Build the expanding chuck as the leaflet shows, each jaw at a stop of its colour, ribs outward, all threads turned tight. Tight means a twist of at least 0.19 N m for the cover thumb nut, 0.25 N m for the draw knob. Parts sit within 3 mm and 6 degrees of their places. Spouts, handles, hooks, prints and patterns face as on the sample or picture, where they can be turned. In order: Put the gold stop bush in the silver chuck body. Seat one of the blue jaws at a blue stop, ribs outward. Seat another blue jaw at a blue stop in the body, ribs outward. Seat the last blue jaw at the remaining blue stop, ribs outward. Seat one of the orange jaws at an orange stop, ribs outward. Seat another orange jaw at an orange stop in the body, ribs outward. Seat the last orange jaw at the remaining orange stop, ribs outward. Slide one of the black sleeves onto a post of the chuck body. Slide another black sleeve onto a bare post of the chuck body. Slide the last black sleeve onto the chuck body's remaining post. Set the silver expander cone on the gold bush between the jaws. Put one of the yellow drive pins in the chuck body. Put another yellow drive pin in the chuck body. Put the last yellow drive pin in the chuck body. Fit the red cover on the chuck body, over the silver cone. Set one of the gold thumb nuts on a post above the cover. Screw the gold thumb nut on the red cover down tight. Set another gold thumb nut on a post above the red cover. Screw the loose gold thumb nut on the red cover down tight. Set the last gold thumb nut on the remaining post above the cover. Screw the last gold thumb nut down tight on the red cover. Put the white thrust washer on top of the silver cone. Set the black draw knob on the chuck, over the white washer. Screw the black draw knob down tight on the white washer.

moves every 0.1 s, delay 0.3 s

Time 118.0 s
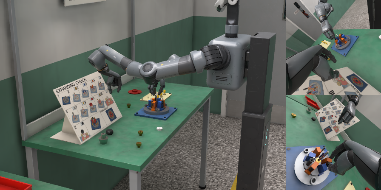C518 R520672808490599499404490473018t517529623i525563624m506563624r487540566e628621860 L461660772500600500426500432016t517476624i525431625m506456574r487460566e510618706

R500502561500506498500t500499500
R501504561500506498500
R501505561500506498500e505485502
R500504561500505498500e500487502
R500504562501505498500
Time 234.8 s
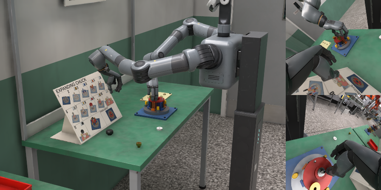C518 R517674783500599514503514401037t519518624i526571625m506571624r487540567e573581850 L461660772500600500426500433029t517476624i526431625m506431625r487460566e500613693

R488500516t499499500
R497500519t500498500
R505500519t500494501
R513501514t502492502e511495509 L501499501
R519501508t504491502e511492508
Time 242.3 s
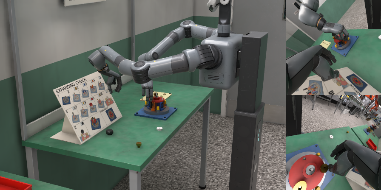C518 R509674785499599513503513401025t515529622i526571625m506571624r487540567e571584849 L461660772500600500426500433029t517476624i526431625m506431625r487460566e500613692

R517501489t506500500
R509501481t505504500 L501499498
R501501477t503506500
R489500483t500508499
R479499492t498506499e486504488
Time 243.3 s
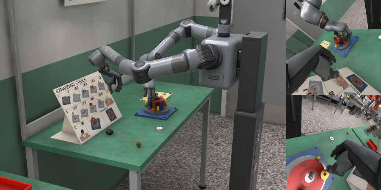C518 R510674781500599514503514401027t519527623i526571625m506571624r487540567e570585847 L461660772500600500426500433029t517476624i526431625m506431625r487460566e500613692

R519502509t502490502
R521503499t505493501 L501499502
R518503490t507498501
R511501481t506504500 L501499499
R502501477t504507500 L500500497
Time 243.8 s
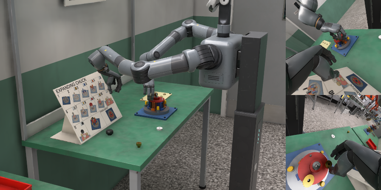C518 R513674788499599514503514401037t512518624i526571625m506571624r487540567e575583852 L461660772500600500426500433029t517476624i526431625m506431625r487460566e500613693

R489500482t501509499e487501489
R479500491t499508499e486504488
R479500505t497506499 L499501500
R487501516t496502500
R496500521 L500499501
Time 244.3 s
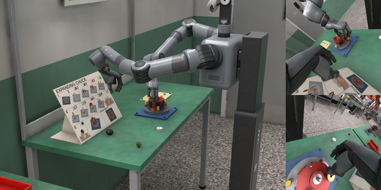C518 R514674780500599514503514401033t522522624i526571625m506571624r487540567e570584847 L462660772500600500426500433029t517476624i526431625m506431625r487460566e500613693

R505500520t496494501
R514501514t499491502
R519501510t501489502 L501500502
R516502506t505491502
Rt507496501 L502499501
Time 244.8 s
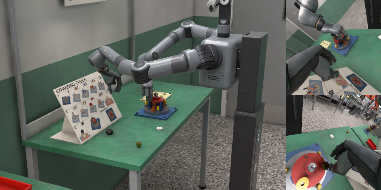C518 R510674787499599513503513401024t513530622i526571625m506571624r487540567e573585850 L461660772500600500426500433029t517476624i526431625m506431625r487460566e500613692

R503501499t506500500
R500500498t503502500 L499500498
Rt500504499
hold
Rt498505499
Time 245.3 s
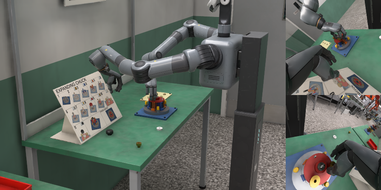C518 R515674789500599514503514401036t518519624i526571625m506571624r487540567e575584852 L461660773500600500426500433029t517476624i526431625m506431625r487460566e500613693

hold
R501499498t498505500
R505500493e500494499
R509500487t499506499
R507500480t500508499
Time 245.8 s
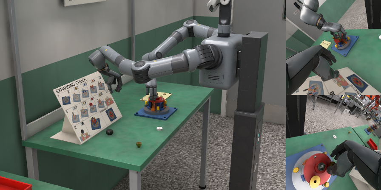C518 R515674789500599514503514401035t517520624i526571625m506571624r487540567e575584852 L461660772500600500426500433029t517476624i526431625m506431625r487460566e500613693

R501500476t500511498
R488499481t499512498
R478500491
R481501505t500498500
R488500516t500495501e501502501
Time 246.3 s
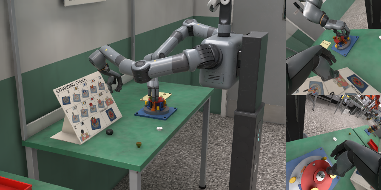C518 R517674781500599514503514401030t517524623i526571625m506571624r487540567e571583849 L462660772500600500426500433029t517476624i526431625m506431625r487460566e500613693

R497499520
R505500519 L502499501
R513501514t502494501
R518502510t504492502
R517503508t505494502
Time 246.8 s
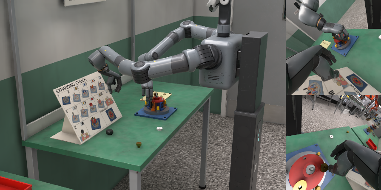C518 R509674785499599513503513401027t515528622i526571625m506571624r487540567e571585849 L461660772500600500426500433029t517476624i526431625m506431625r487460566e500613693

R511504507t506496501
Rt503500500
Rt500502499 L499500499
R499499499t498503499
hold
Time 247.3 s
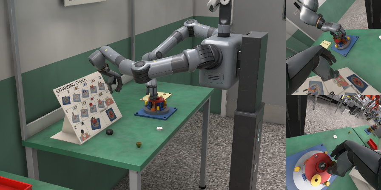C518 R515674790499599514503514401035t518519624i526571625m506571624r487540567e576584853 L462660773500600500426500433029t517476624i526431625m506431625r487460566e500614693

Rt499501500 L501499500
hold
R500500500500499500500
R500500500499494500500
R499500500498488500500
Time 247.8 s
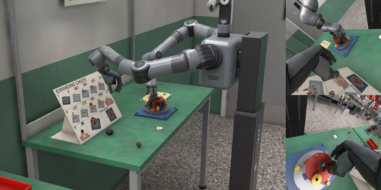C518 R515674790500599514503514401032t517522623i526571625m506571624r487540567e576584853 L461660772500600500426500433029t517476624i526431625m506431625r487460566e500613693

R499501501497481499500e492511495
R499501502496474499500 L500500500
R498501502495468498500
R497502502495466497500e480516483
R497502501495468497500
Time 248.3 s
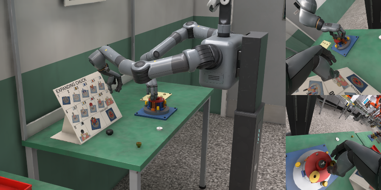C518 R514674790497599510525510404032t517522623i526571625m506571624r487540567e573589851 L461660772500600500426500433029t517476624i526431625m506431625r487460566e500614693

R498501501496473498500
R499501501498480498500
R499500501499486499500t500502500i500497500m500497500
R500500501500493499500t500505500i500495500m500495500
R500500500i500495500
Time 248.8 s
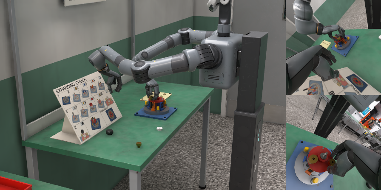C518 R513675791499600500573501432032t517522623i526571625m506571624r487540567e565596843 L461660772500600500426500433029t517476624i526431625m506431625r487460566e500613693

Rt500504500i500495500m500495500
Rt500499500i500495500m500495500
Ri499495500m500495500
Rm500495500
Ri500500499m500495500
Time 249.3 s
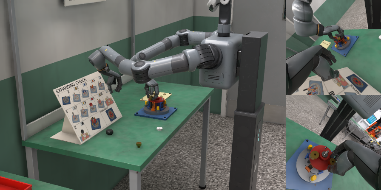C518 R513675791500600500579500439022t517526624i525565625m506565625r487540567e563597841 L461660772500600500426500433029t517476624i526431625m506431625r487460566e500613693

Rm500495500
Rt500507499i500495499m500498499
Rt501515496i499491498m500494496r500500497
Rt502521494i499488497m500491495
R500500501500502500500r500500497
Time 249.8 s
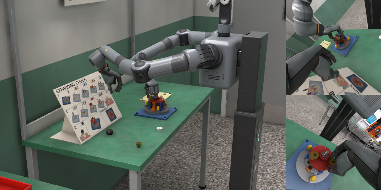C518 R513675791500600500579500439020t517525624i525563624m506560625r487540567e563597842 L461660772500600500426500433029t517476624i526431625m506431625r487460566e500613693

R500500500500516500500i499488496r500500497e508495510
R500500500500532500500m500491496r500500497
R501500500500539500500t503521494i499487496m500490496r500500497e522492524
R501500500500541500500t504524492i499486495m500489495r500500497
R500500500500541500500t506527491i499485495m500488494e527487522
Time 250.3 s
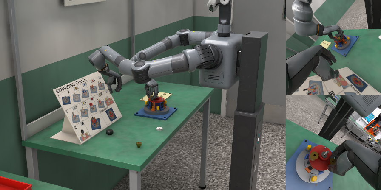C518 R513675791500600500568500426016t516528623i525561625m506559624r487540562e567596846 L461660772500600500426500433029t517476624i526431625m506431625r487460566e500614693

R500500500500538500500m500487494r500501498
R501500500500524500500r500501498
hold
R500500501500502500500t509527490r500501499
hold
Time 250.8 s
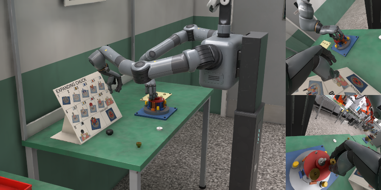C518 R513675791500600500504500400016t513528623i525560625m506559624r487541558e578590855 L461660772500600500426500433029t517476624i526431625m506431625r487460566e500614693

hold
R501500500t507521494i499489496m500490496
Rt502507499i500496499m500496499
Rt500499500i500501500m500501500
Rt500499500
